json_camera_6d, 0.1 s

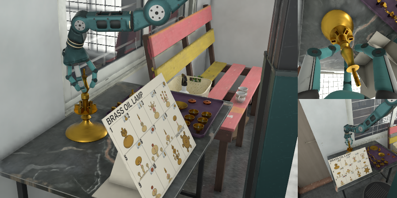R -239 -46 1411, 23 94 27, 87 -7 -49, 41, tips 0 -29 153, 25 14 153, -25 14 152. Base. Camera 718, 3 -92 -40
{"arm": {"position": [-0.239, -0.046, 1.411], "rotation": [0.435, -0.347, 0.831, 0.871, -0.072, -0.486], "gripper": 0.041, "thumb": [0.000, -0.029, 0.153], "index": [0.025, 0.014, 0.153], "middle": [-0.025, 0.014, 0.152]}, "base": [0.000, 0.000, 0.000]}

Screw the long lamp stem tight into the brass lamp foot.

{"arm": {"position": [-0.239, -0.046, 1.411], "rotation": [0.441, -0.345, 0.828, 0.868, -0.071, -0.492], "gripper": 0.034, "thumb": [0.000, -0.024, 0.153], "index": [0.020, 0.011, 0.153], "middle": [-0.020, 0.011, 0.153]}, "base": [0.000, 0.000, 0.000]}
